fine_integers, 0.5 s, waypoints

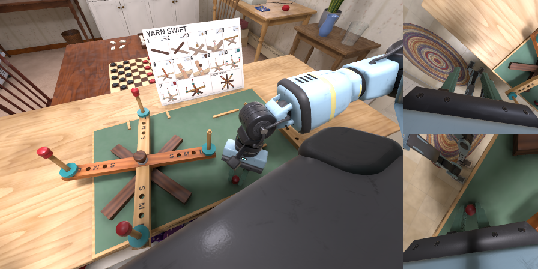R 307 -236 829, -17 23 -96, 80 60 0, 22. L 339 336 1023, 0 -1 -100, 34 -94 1, 49. Base. Head -30 51. Camera 176 -38 1311, 54 -32 -78, -51 -86 0
30660,-23586,82903,-12844,-25669,-1923,2216,33927,33605,102314,30846,5487,5,4911,0,0,0,-5296,8960

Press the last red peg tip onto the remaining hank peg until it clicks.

30922,-23427,89423,-12843,-25662,-1930,1263,33928,33603,102313,30846,5486,5,4911,1,13,1,-5291,8957
